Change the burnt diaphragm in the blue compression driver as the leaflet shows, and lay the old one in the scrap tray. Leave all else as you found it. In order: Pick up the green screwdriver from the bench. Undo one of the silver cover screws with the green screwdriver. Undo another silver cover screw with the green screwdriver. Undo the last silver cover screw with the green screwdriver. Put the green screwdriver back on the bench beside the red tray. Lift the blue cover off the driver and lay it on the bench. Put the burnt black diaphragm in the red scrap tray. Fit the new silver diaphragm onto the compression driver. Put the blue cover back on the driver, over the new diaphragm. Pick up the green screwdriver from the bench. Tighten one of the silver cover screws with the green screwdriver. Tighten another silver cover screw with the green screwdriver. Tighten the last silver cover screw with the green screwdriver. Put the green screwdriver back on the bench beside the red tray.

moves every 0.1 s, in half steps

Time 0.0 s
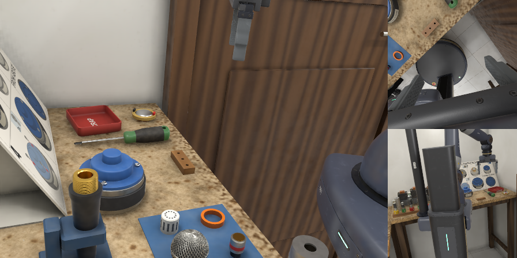C525 R528541430500600500503500600110e582439381

R500500500500500500495
R492500501499498503500
R480500504497494510485
R462498509495490519500
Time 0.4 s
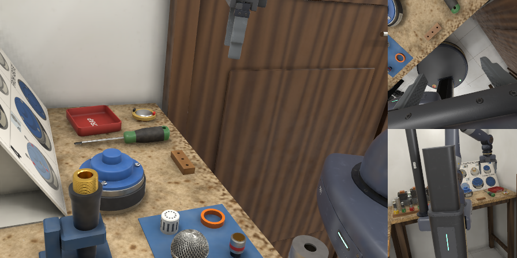C525 R524541430494600498500502600093e581439382

R447498513491486527483
R435500515490482534500
R429498517491480538483
R431500517493482537500
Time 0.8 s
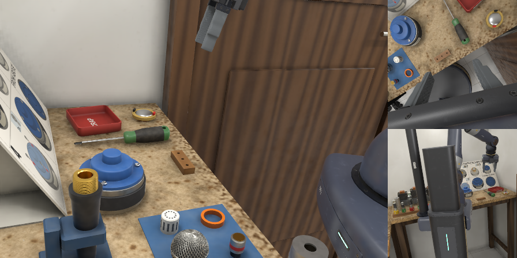C525 R510540434470595489485506599067e578441387

R431508517495482536483
R432528514497484536500
R432556514498484538490
R444582511498486533500
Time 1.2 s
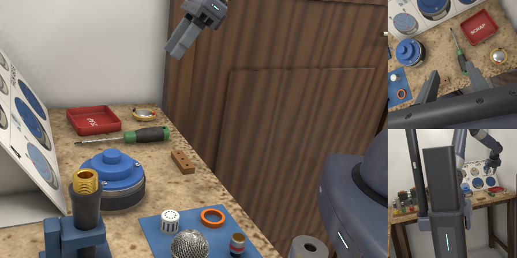C525 R495549437448583482471503596048e570445397

R459602510497490525500
R474610506500494515500
R486616501500496511500
R493606499
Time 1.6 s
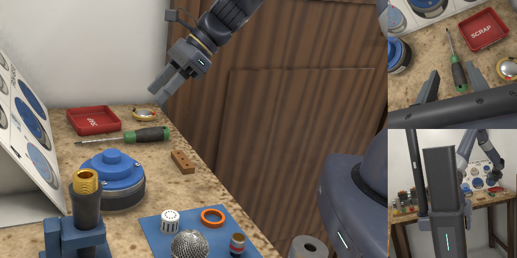C525 R489574438440577478466501594048e557457414

R498582501501500502497
R502554499501500502497
R502528499
R502512499
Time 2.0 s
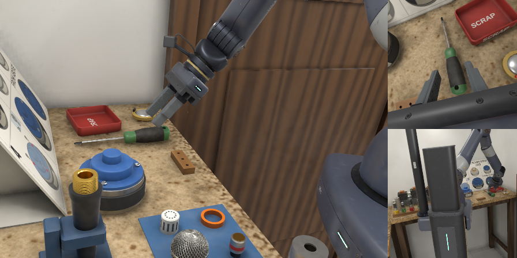C525 R489584438439576478466500594045e551465421

hold
hold
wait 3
R501498497
hold
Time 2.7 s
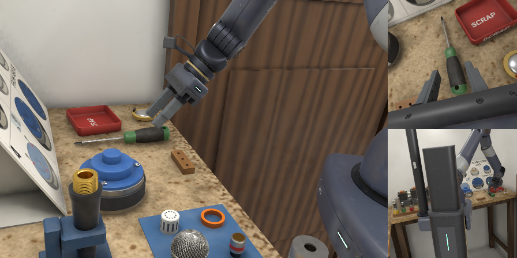C525 R489584438439576478466500594045e551465421

hold
hold
R504500500
R507502501
R510504503
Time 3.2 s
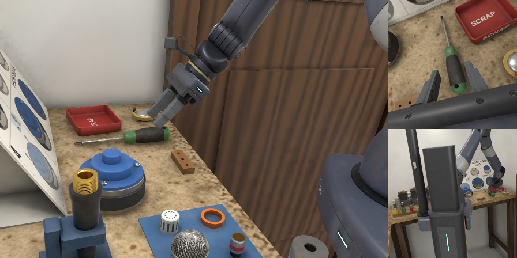C525 R490585439439576478466500594045e551465421

R510504503500498500500
R509506501
R507506501
R507508501
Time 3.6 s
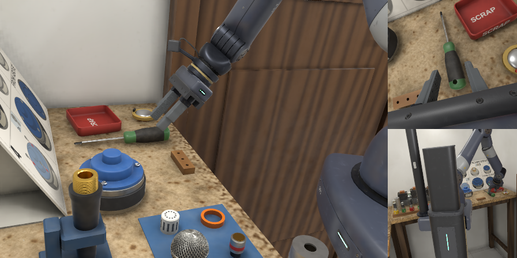C525 R492586439439576478466500594045e552466423

R504510500
R504510499
R502510499
R502508499
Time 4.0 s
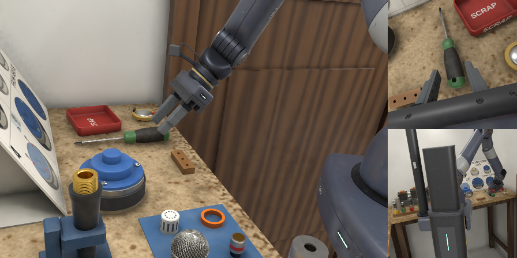C525 R492589439439576478466500594045e551468424

R500508500
R500510500
R500510500
R502510499
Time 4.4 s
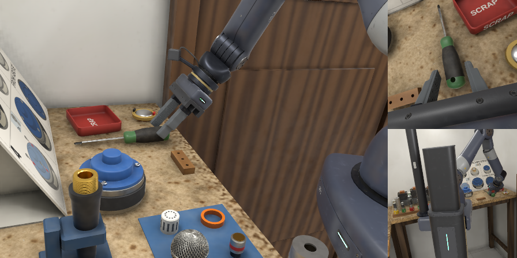C525 R492591439439576478466500594045e550469425

R502510499
R502510499
R500510500
R500510500
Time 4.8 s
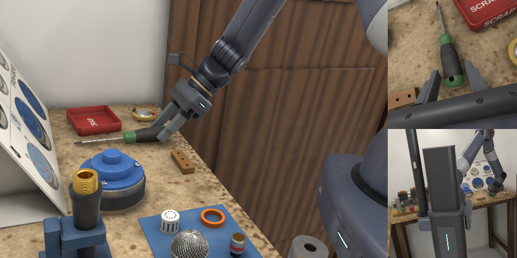C525 R492593439439576478466500594045e549471426

R501510497500498500500
R501510497
R500510500
R500510500
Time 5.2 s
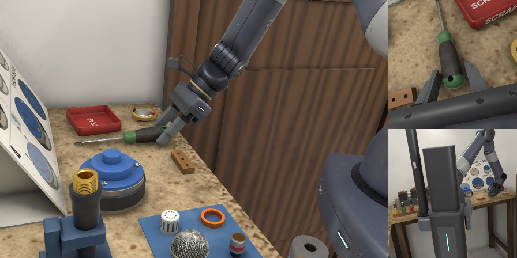C525 R492595439439576477465500594045e548473427

R502498499
hold
hold
hold
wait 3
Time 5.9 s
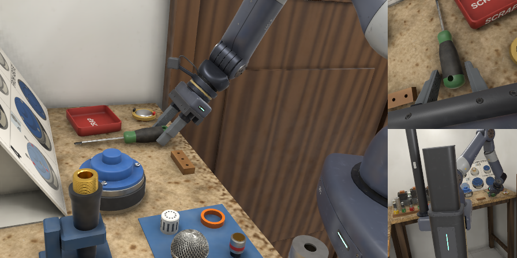C525 R492595439440576477465500594045e548473427

R500498500500500500460
R500498500500500500460
R502498499500500500460
hold
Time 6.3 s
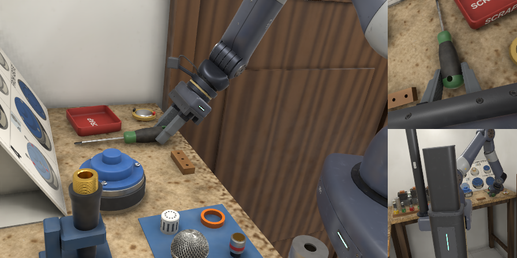C525 R492595439440576477465500594033e548473427

hold
hold
R499482498504498494500
R497462497506496487500
R493444494509490475500
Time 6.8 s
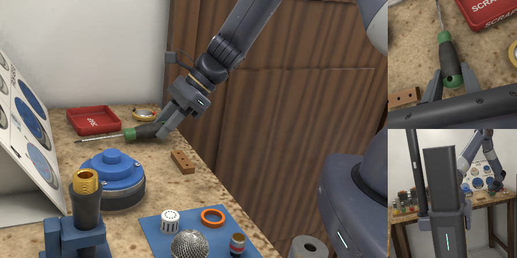C525 R492591439444580478464500593033e549469424

R493430492515486466500
R491422493519484460500
R491422495522484457500
R490424497525484455500
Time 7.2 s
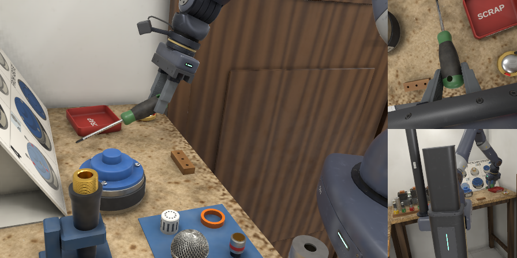C525 R490575437473595485453500588033e550458409

R490424496526482453500
R490428496530480451500
R490432496534480450500
R490444496537482453500
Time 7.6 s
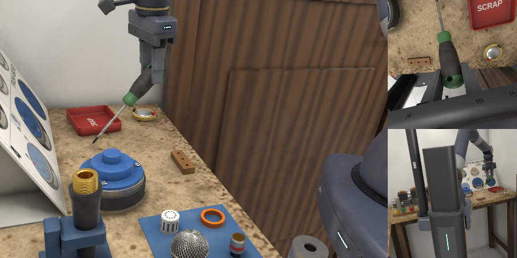C525 R488559437509599507440500580033e545456398

R487452494540480454500
R487466494538480455500
R487474494541482456500
R488490496541482458500
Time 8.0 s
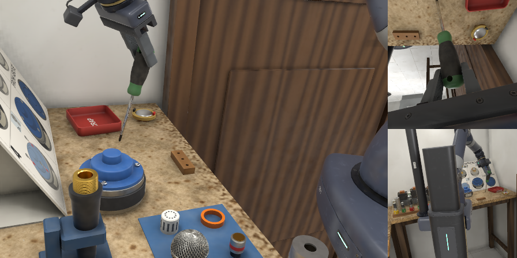C525 R485551435539584539429500571033e533463390

R488502496539482463500
R492512497528488474500
R497516497518494486500
R500512500
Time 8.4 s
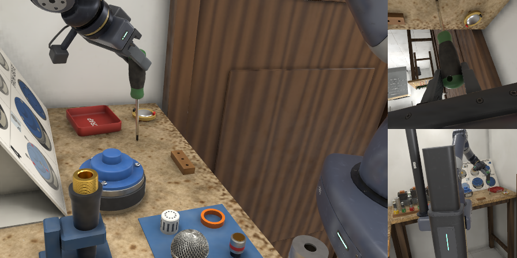C525 R482553435550563560423500564033e523472385

hold
hold
R503510501498500501505
R503514501
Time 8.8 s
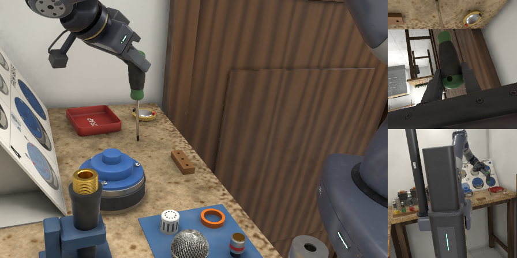C525 R482553434550562561423500564033e523472385

R502518499495500504500
R501520497490500506500
R499522496485500510505
R499524496481500512500
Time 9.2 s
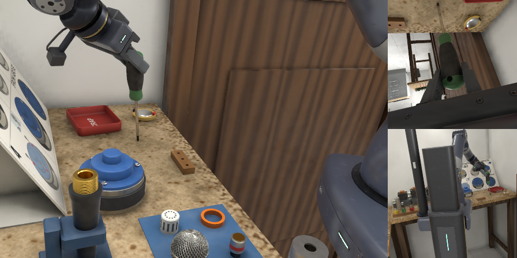C525 R481554433547566558423499564034e524471385

R499524496478500515505
R500524494477500518500
R500522494475500519500
R498522494473500519500
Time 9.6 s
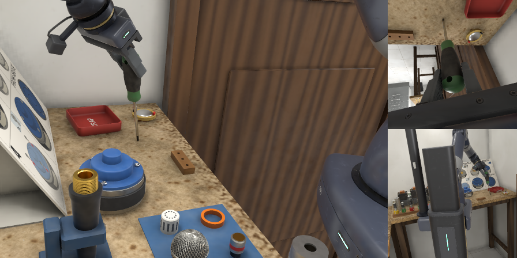C525 R480556432538579548423499563034e528467387

R499520496471502520500
R500520496471502520500
R501520497473500519500
R501520497473500519500
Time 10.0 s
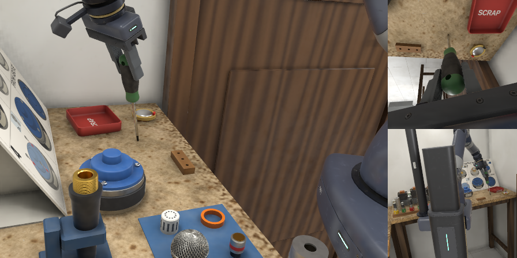C525 R478558430526591533423499564034e533463390

R504520499475500519500
R504520499477500518500
R504518500480500514500
R504518500483500511500
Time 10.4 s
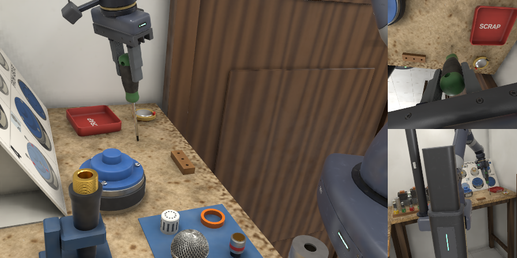C525 R478559430514597518423499563034e538460393

R504518500
hold
hold
R505498502497502499490
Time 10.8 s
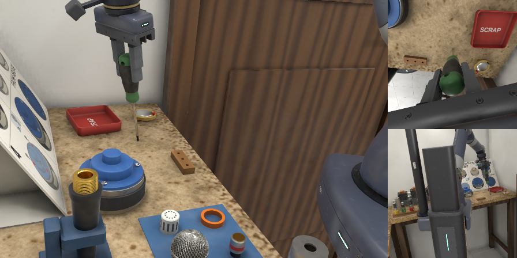C525 R478559430511598515423499563033e539459394

R506474500497504499500
R504434494499514503500
R504406483501530508500
R509410468503558512500
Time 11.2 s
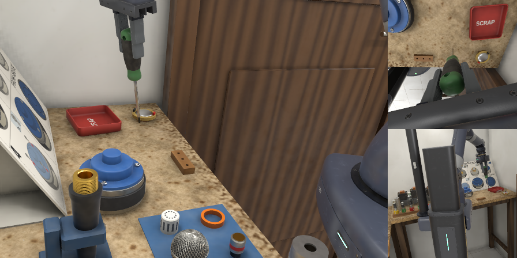C525 R479544427510599513435497576033e544455391

R514432454503584514500
R513452447503594514500
R515468445503598514500
R513482447503600514500
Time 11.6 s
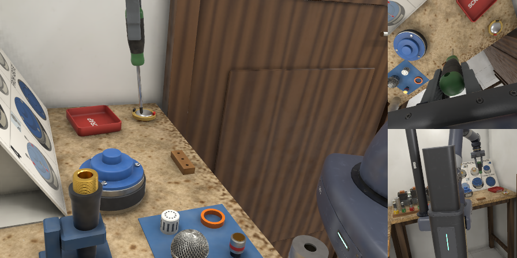C525 R482535416507599509502491600033e552449386

R513490447503600512500
R513494447501600513500
R515498447500600511500
R515498447499600509500
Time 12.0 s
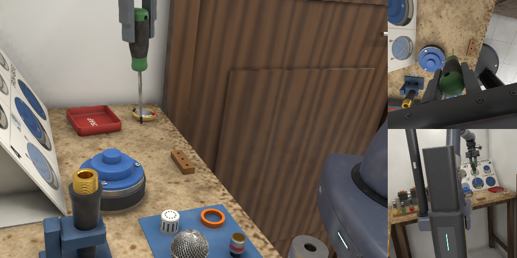C525 R485534404505600505570493571033e557446381

R513498447497602510500
R513500447497602510500
R512504450499594507500
R511516457498582505500
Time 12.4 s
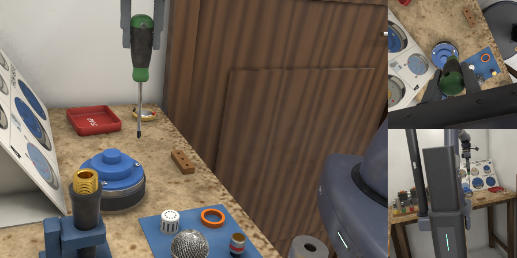C525 R487535393501600502600499505033e562443377

R510524470497560503500
R505522485496530501500
R500514496498510501500
hold
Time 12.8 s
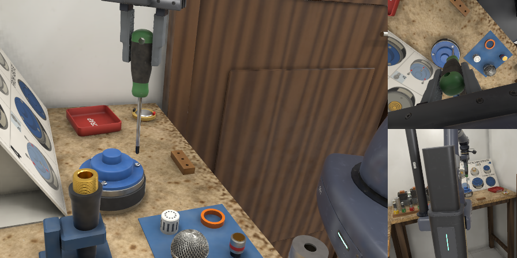C525 R488539390500600500599500485033e562443377

R503502501
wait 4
R501498502
hold
hold
hold
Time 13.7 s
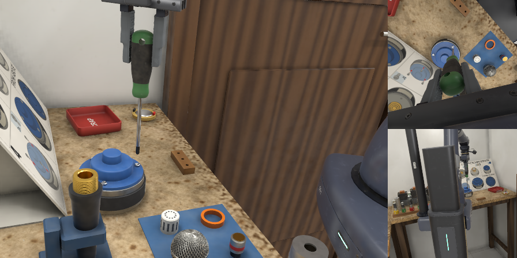C525 R488540390500600500599500485033e562443377

R503510503
R504520505
R502522506
R501518502
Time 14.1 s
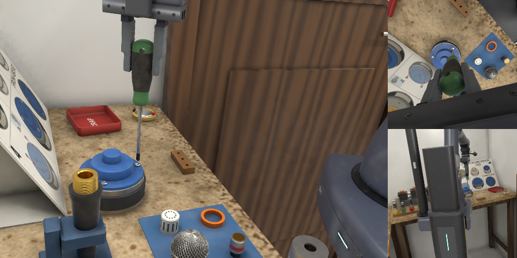C525 R488544391500600500599500485033e561444377

R502516499
R502512499
hold
hold
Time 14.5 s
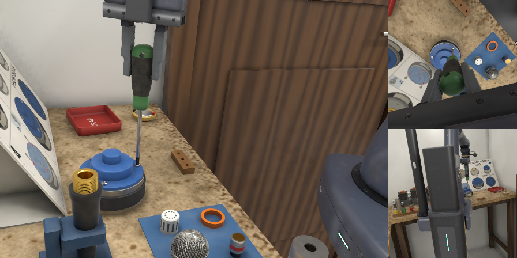C525 R488545390500600499599500485033e560444377

R500506500502452499500
R500506500502404499500
R500504500500388500500
R502504499500384500500
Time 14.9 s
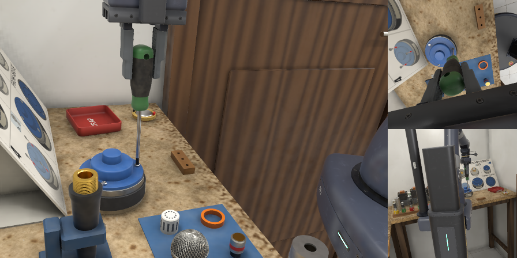C525 R488545390499600499587501550033e560444377

R502502499502384499500
R502502499501386497500
R502502499501384497500
R504502499501384497500
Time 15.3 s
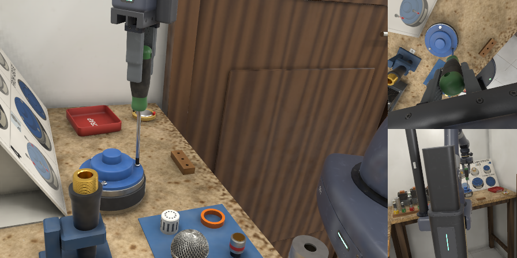C525 R488545389499600499517501599033e560444377

R504502500502386499500
R504502500501386497500
R504502500501384497500
R505502502502384499500
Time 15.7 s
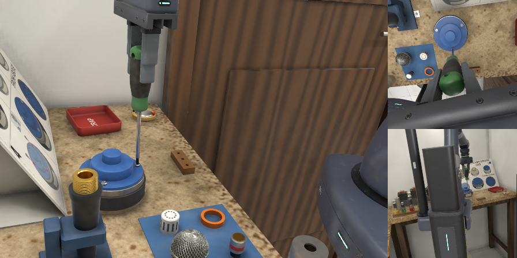C525 R488545389499600499437500577033e560444377

R505502502502384499500
R505502502504384499500
R505502502504386499500
R504502505502384499500
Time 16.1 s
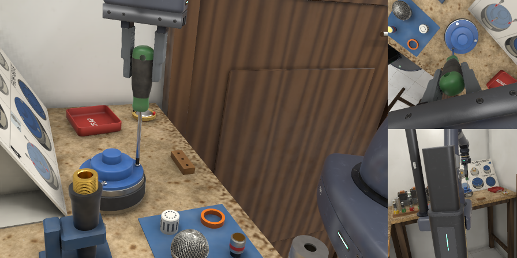C525 R489545389499600499400499502033e561444377

R504502505502384499500
R504502505502392499500
R503494503504434499500
R501488504504484499500
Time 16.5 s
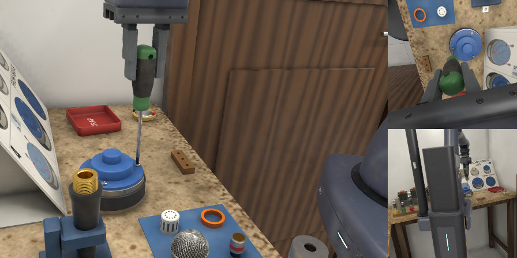C525 R489544389500600499417500444033e561444377

R501488504502542499500
R500494500501590502500
R499498498501610502500
R499498498500610500500
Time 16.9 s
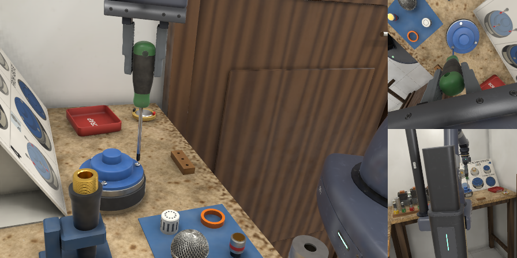C525 R489544389500600500400500507033e561444377

R500498500500610500500
R498500501500610500500
R498500501500612500500
R501498502500614500500
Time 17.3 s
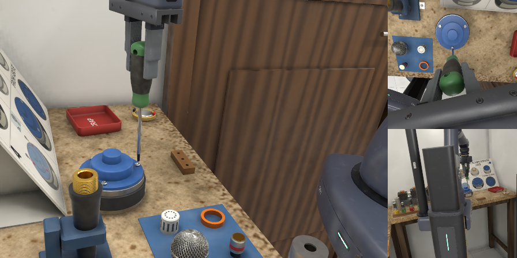C525 R488544389500600500439500579033e561444377

R501498502500614500500
R501500502500614500500
R501500502500612500500
R501498504500610500500
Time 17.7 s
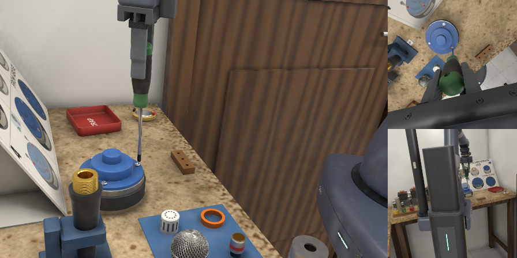C525 R488544390500600500520500598033e560444377

R501498504500614500500
R501500502501612502500
R501500502501612502500
R503498503500610500500
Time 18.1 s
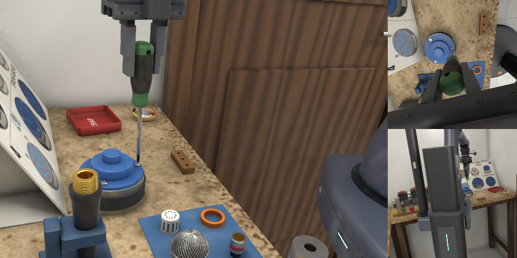C525 R488544390500600500587500549033e561444377

R503498503500612500500
R503498501500612500500
R504498500500612500500
R504498500500612500500
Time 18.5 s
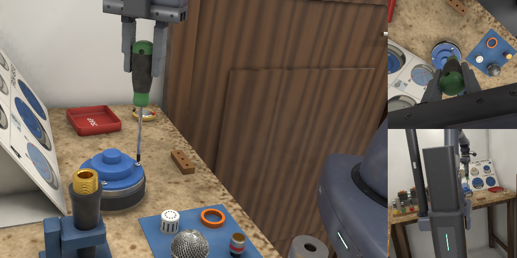C525 R489544390500600500594500466033e561444377

R503498501501612502500
R502500499503602501500
R502506499500564500500
R502512499500524500500
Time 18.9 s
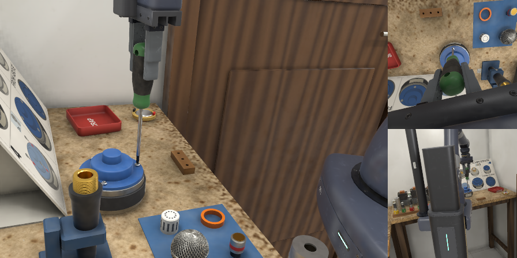C525 R489545390500600500558500418033e561444377

R503510501
hold
hold
R499504503500452500500
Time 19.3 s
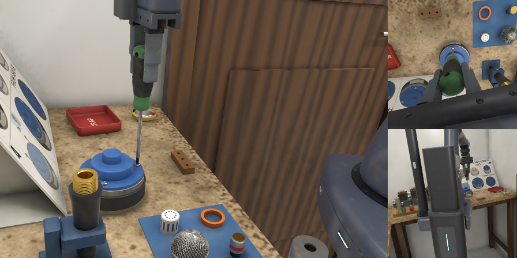C525 R489545390500600500561500421033e561444377

R498504501500404500500
R498504501502388499500
R500504500500388500500
R500504500500384500500
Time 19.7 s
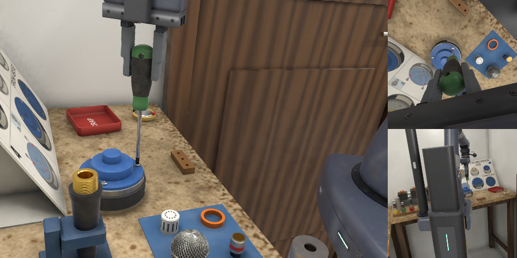C525 R488545390499600500600501492033e560444377

R500504500500384500500
R500504500499386498500
R500504500501384497500
R502504499502386499500
